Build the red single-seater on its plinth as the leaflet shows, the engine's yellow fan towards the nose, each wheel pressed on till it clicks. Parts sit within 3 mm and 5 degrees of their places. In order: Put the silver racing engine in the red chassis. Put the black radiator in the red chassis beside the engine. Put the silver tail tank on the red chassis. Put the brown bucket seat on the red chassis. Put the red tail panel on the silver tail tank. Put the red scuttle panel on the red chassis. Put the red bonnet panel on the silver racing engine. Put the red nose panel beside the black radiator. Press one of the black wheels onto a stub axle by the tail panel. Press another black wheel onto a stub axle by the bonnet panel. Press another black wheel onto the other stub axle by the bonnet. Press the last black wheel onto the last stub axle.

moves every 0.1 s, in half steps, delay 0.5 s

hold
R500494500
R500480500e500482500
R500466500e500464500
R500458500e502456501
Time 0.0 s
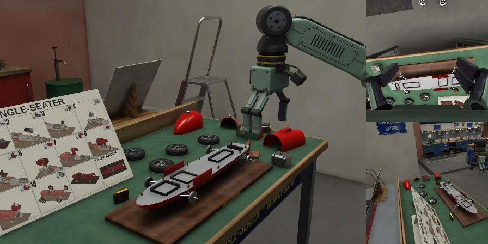C517 R550569467500600500430500429120e630551458

R500464500e502462501
R500478500e502476501
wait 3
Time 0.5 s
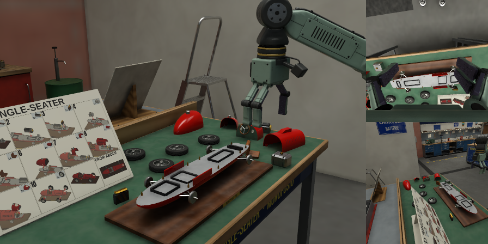C517 R550563467500600500430500429120e629544458

hold
hold
B502498501
B504493501
B507488502
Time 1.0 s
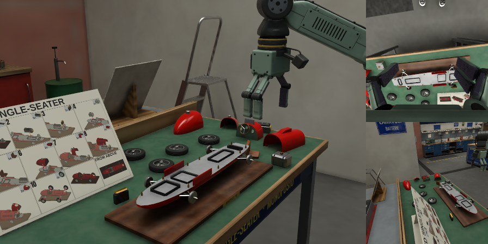C517 R550560467500600500430500429120e630542458

B510483503
B514479505
B517475506
B519471506
B521467507
B523464508
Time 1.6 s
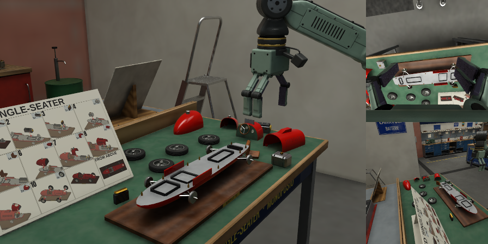C517 R551560471500600500430500428120e630541461

B524462508
B526460508
B527458509
B528458510
B528456510
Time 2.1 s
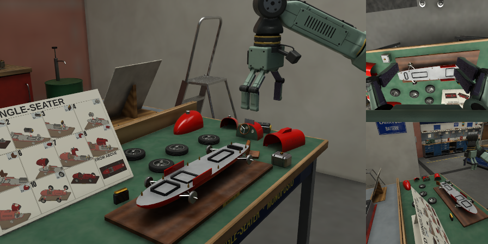C517 R551560488500600500432500426120e631541482

B528456509
B528456509
B527459509
B527460509
B525461509
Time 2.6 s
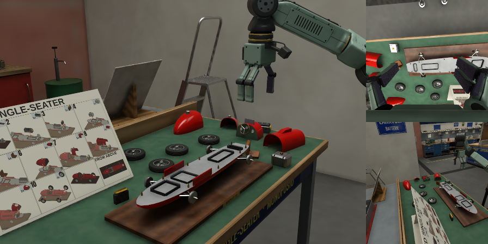C517 R552560508500600500434500424120e631541502

B523464508
B521467507
B519470506
B517474505
B514479505
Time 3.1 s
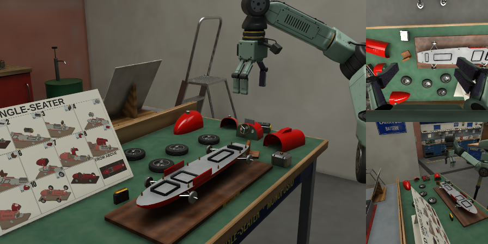C517 R551560532500600500437500422120e631541528

B510484504
B507488503
B505493501
hold
hold
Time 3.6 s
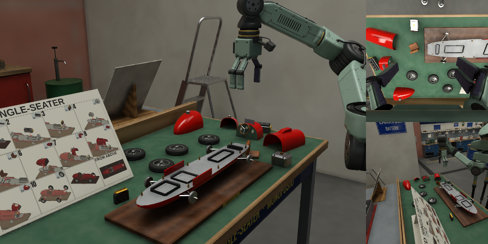C517 R551560548500600500439500421120e631541548

hold
hold
hold
hold
R501502506500500500460
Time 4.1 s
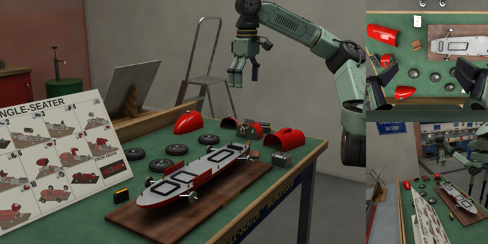C517 R550560552500600500439500420120e630541554

R513520535500498500460
R526540567500494500460
R532550583500494500460e537526505
R531548584500494500460e542508494
R532546583500494500460e532514499
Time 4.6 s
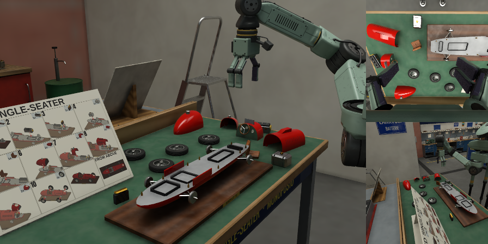C517 R550560553500600500440500420120e630541554

R533548585500494500461
R530548583503494499500e518532509
R531548584503494499500e520510499
R532546583502492501500e516506498
R532546583502492501500e509518504
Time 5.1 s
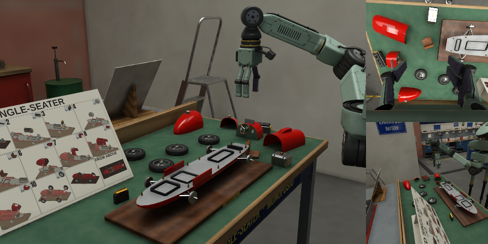C517 R557571571500600499443499418087e637547555

R531548584503494499500e503528509
R531548584503494499500e496530514
R531546582502494501500e494528513
R531548582500494500500e491526511
R531548584503494499500e484526514
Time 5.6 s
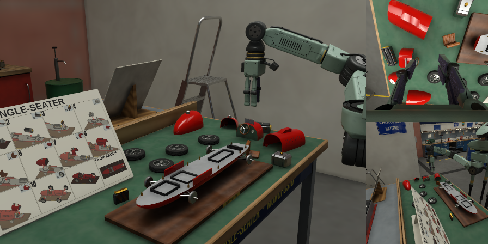C517 R566584593500600499449499414053e642553556

R529548585503494499500e477526514
R531548584503494499500e471524515
R528544578503494499500e467520514
R516526549
hold
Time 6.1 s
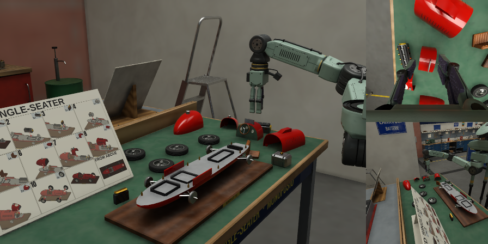C517 R574597616500600499454499411053e641560559

hold
hold
hold
hold
R496526500499494502500
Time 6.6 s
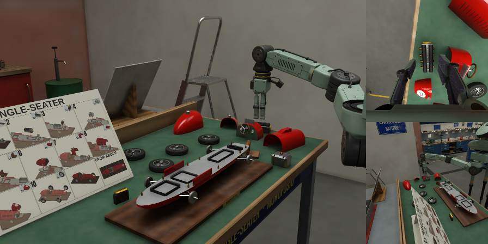C517 R581607633500600499458499409053e634566563

R493554500499490502500
R494566501
R497556501
R500532500
R501512498
hold
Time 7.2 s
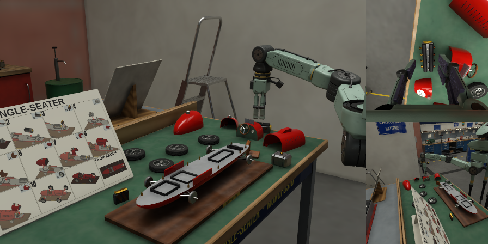C517 R581608633500600500459500409053e634567563

R500500500
R500500500500500500479
hold
hold
hold
